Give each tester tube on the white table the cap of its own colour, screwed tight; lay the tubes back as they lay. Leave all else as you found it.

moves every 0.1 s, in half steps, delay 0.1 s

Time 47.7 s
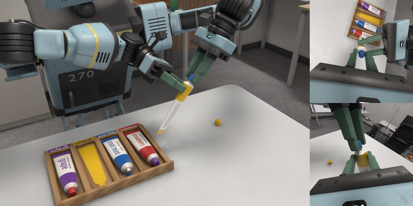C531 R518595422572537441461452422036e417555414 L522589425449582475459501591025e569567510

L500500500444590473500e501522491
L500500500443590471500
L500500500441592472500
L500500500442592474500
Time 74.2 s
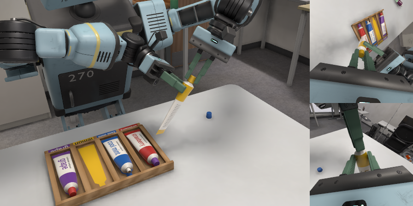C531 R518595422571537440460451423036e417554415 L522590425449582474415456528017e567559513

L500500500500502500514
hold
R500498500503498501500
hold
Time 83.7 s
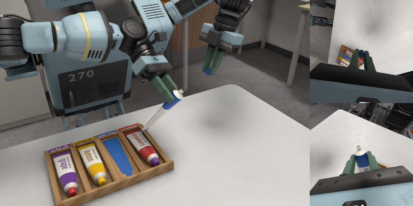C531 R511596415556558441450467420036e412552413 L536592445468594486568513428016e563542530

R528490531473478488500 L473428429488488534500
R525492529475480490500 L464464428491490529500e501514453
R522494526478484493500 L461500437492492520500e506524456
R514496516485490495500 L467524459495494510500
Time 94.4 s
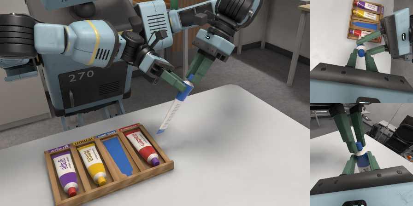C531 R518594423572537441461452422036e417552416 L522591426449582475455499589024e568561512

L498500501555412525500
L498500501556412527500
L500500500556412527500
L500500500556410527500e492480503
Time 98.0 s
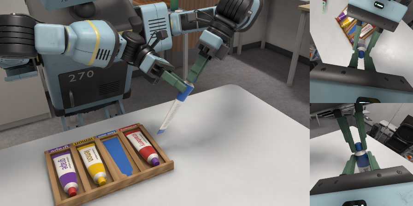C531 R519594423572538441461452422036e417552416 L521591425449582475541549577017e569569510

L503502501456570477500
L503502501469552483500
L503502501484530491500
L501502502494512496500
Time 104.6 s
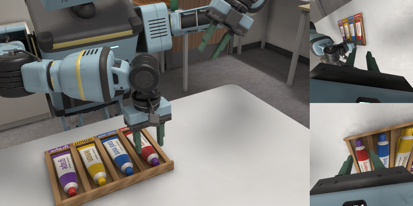C531 R492625401500600500410500457052e416572408 L532574430448582475585553498031e569567511

R501534502500500500494
R500540500
R502534499
R500522500
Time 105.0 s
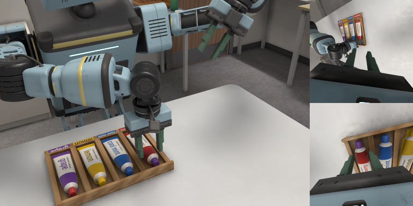C531 R492631401500600500410500457046e416575408 L532575430448582475585553498031e569567511

hold
hold
R500500500500500500484
hold
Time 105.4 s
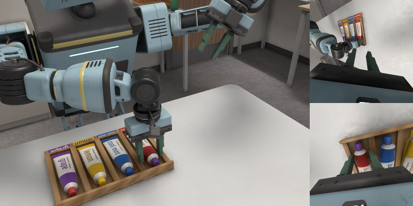C531 R492634401500600500410500457046e416576408 L532574430448582475585553498031e569567511

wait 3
R500500500500500500493
hold
hold
R500480500500500500504
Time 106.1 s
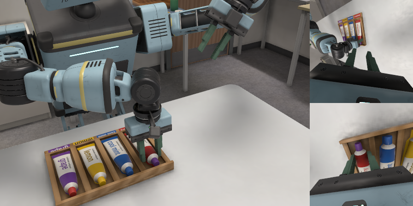C531 R492634401500600500410500457036e416576408 L532574430448582475585553498031e569567511

R503460501499498498500
R512442504492492494500
R521438505480486492500
R529440509475482490500
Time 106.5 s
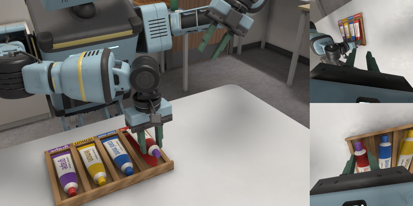C531 R494625402503600495411500454036e415572408 L532574430448582475585553498031e569567511

R531446510473478490500
R532452512473478488500
R532454512473478488500
R530458513473478488500
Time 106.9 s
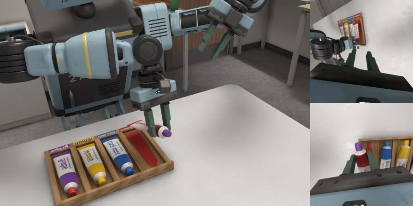C531 R500614404513596476419496441036e417564411 L532575430448582475585553498031e569567511

R529460515473478488500
R527464518473480488500
R526466519473480488500
R526468520473478488500
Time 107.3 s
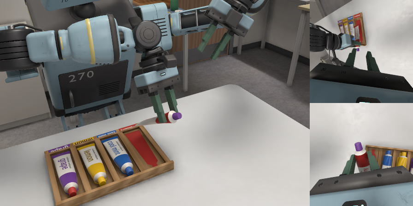C531 R507606407526588460429489430036e417558413 L532575430448582475585553498031e569567511

R524470519471478489500
R522474520471478489500e498472511
R521476522473478488500
R519478523473478488500
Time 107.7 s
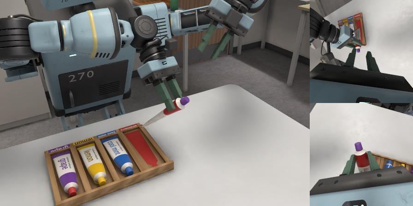C531 R512600412541575447440479423036e417553415 L532574430448582475585553498031e569567511

R517482524473478488500 L500502500
R517484524473478488500 L492512496
R515486524473480488500 L485524493
R512488523471480489500 L480532490
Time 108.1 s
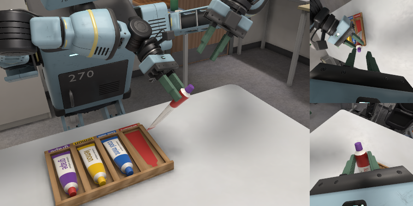C531 R515596417556559441450467420036e417550417 L531576430448582475585553498031e569568511

R510490524473478488500 L477536489
R510494522475480490500 L480532490
R507494519478484491500 L484524491
R505496513485490495500 L490516495
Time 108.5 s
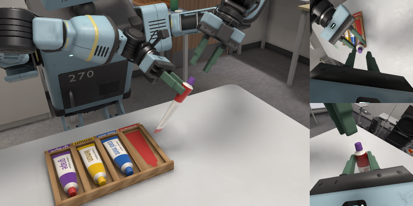C531 R518595421569542441459455421036e417549417 L526583428448582475585553498031e569570510

R502498506493494498500 L495510498
hold
L500500500
hold
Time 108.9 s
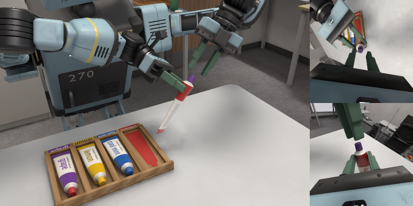C531 R518594422572538441461452421036e417549417 L525585427448582475585553498031e570571510

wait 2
R500498500497500499500 L492506496
L487514492500500500496
R500500500500500500500 L484518491
L487518492
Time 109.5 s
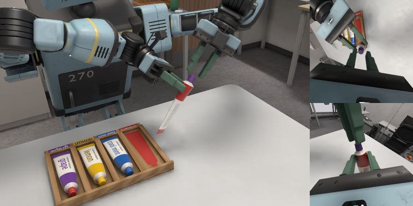C531 R518594422572537441461451422036e417549417 L524587426448582475585553498027e569571509

L488518496
L490514497
L495508498
L497502499500500500497
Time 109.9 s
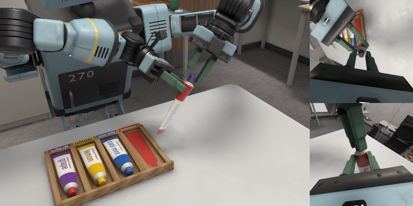C531 R518594422572537441461452422036e417549417 L521590425448582475585553498027e569572508

hold
L500500500499500498484
hold
hold
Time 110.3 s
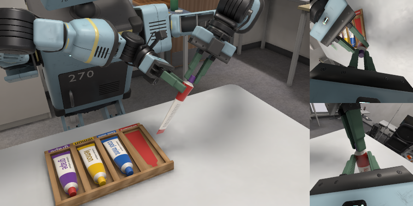C531 R518594422572537441461452422036e417549417 L521590425449582475585553498016e569572508

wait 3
L500500500525462512500
L500500500548424523500
L500498500559408528500e499486504
L500498500560408528500
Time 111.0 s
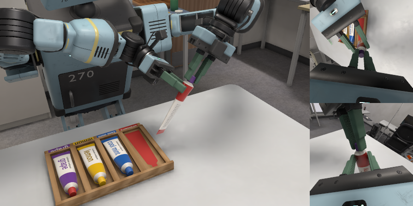C531 R518594422572538441461452421036e417549417 L521590425448582475577557529016e569570509

L500500500560408528500
L500500500560408528500
L500498500560406528500
L500498500560408528500e496480506
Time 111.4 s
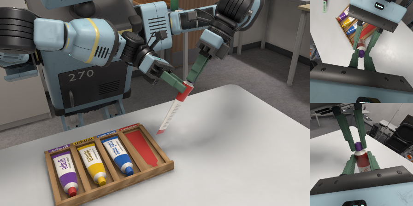C531 R518594422572538441461452421036e417549417 L521590425448582475523541588016e569566510

L500498500560408528500
L498500501559408528500
L498496501559408528500e497484503
L499500503561408529500
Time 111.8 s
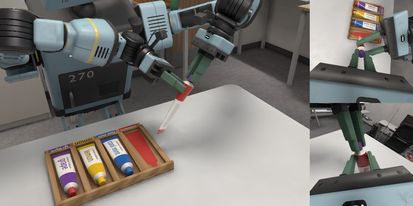C531 R518594422572538441461452422036e417549417 L521590425449582475454499589016e568562512

L500500500561408529500
R500500500 L500500500559408528500
L498498501559408528500
L498498501559408530500
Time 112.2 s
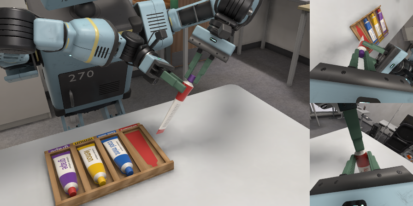C531 R518594422571538441461452422036e417549417 L522590425449582475415457531016e567557513

L498498501559408530500
L498498501559408530500e493480505
L498498501559408528500
L497498499559408528500
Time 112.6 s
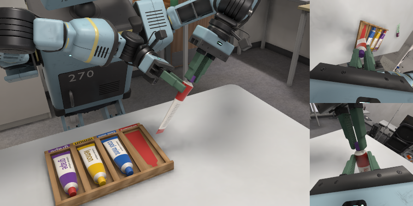C531 R518594422572538441461451422036e417548417 L522590425449582475432444452016e565552514

L497498499559408530500
L497498499559406530500
L497498499557406529500
L497498499557408529500
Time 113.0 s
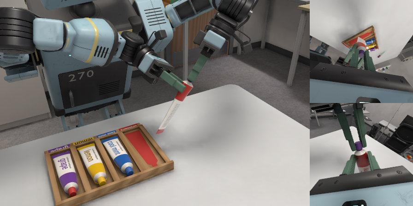C531 R518594422572537441461452422036e417548417 L522590425449582476494469405016e562546515

L497498499557408529500
L497498499556412527500e484476502
L497498499541436520500
L497498499518470510510e506510500
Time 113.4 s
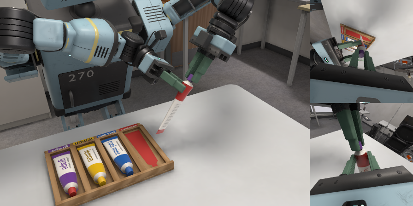C531 R518594422572537441461452422036e417549417 L522590425449582476559513420016e558539515

L497498499485520495508e531550498
L500502500458562483500e545578495
L504502501447582476500e534566494
L503500501444586473500
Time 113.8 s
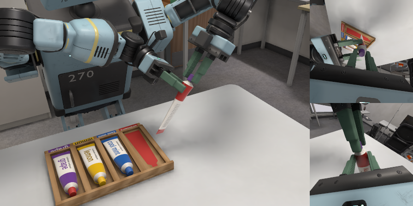C531 R518594422572537441461452422036e417549417 L521590425448582475552507415024e563547514

L498500501444588473500
L498500501445588475500
L502500499445586475500
L502500499445586475500e509528495
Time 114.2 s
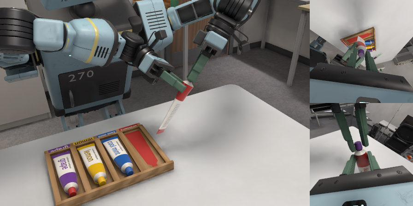C531 R518594422572537441461452422036e417549417 L521589425448582475489465407024e566554513

L501500502446586472500
L500500500446586472500
L498498501445588475500
L500500500447582476500
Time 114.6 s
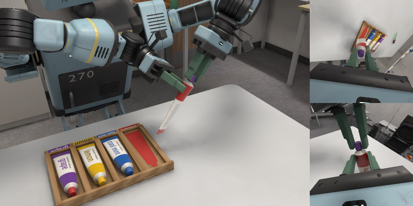C531 R518594422572537441461452422036e417549417 L522589425449582475432444453024e567559512

L500500500462560482500
L500500500482530491485
L498500501513480506500e501500502
L498500501541436520500
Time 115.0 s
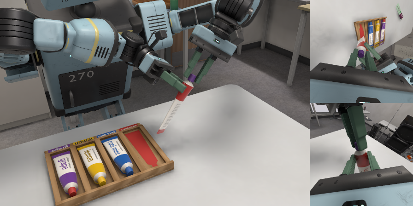C531 R518594422572537441461452422036e417549417 L522589425448582476415448503017e568562511

L498500501554416526500
L498500501555414525500e495482504
L498498501555414525500
L498500501556414527500
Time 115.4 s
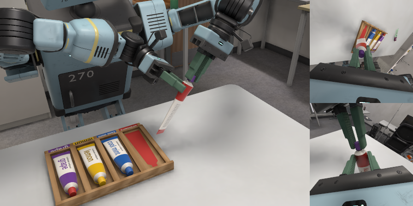C531 R518594422572537441461452422036e417549417 L522589425449582475439445443016e567558513

L498498501556414527500
L498498501556414527500
L497498499556414527500e492480503
L497500499556414527500
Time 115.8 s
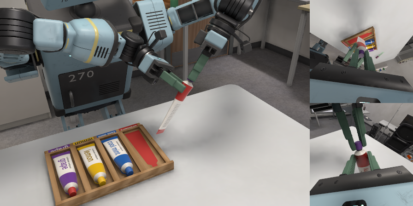C531 R518594422572537441461452422036e417549417 L522589425449582475499471404016e565553514

L497500499556414527500
L498500501553418524500
L498498501538440518500
L497498499521466512500
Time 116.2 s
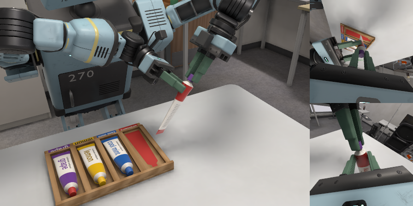C531 R518594422571538441460452422036e417549417 L522589425449582475559513421016e563548515

L497500499508486506500
L497500499503496503500
hold
hold
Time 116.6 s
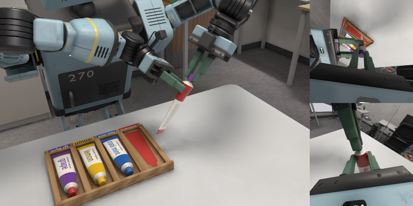C531 R518594422571538441460452422036e417549417 L522589425449582475571523433016e562546515

L500500500500500500500
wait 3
L500500500500500500500
hold
hold
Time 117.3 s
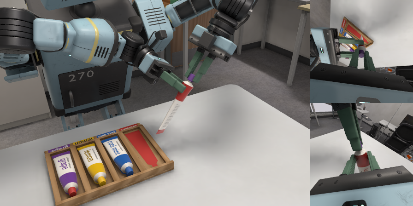C531 R518594422571538441461452422036e417549417 L522589425449583475571524434016e562546515

hold
L497500499478538491510
L497498499455572482508
L497498499445588475500
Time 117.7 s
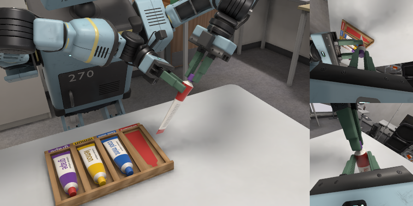C531 R518594422572538441461452422036e417549417 L522589425449582475559513421023e563547515

L500500500444588473500
L500502500444588473500
L500500500445590475500
L500500500444590473500e510530492
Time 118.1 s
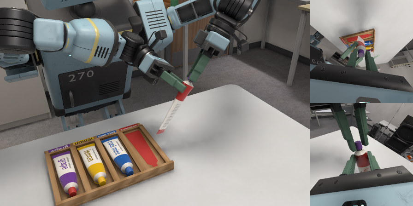C531 R518594422572537441461452422036e417549417 L522589425449582475497470405024e565552514

L500500500442588474500
L501502502444588473500
L501500502444588473500
L500500500444588473500
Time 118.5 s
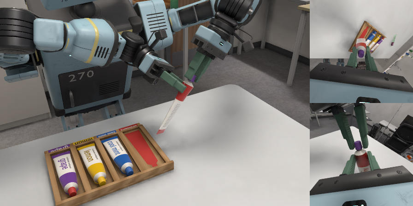C531 R518594422572537441461452422036e417549417 L522589425449582475436444447024e567558513

L500500500444588473500
L500500500444590473500e506526492
L500500500444590473500
L500500500444588473500
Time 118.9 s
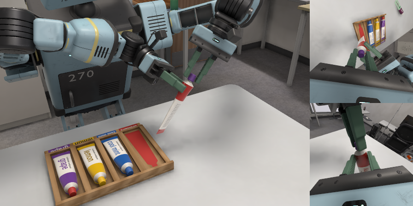C531 R518594422572537441461452422036e417549417 L522589425449582475414453521024e568562511

L500500500444588473500
L500500500444588473500
L500500500444590473500e502520493
L500500500444590473500
